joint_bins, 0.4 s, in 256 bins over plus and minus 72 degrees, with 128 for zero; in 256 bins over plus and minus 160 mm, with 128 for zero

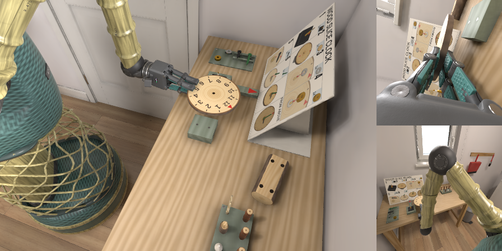R joints 137 -9 19 133 63 92 83, 661 -211 90, 73 -68 -4, -3 2 -100, 11. Torso joints 472. Base. Camera 497 -782 687, 15 57 -81, 96 -28 -3

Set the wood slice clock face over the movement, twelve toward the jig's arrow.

129 126 124 133 99 125 133 1 128 128 128 128
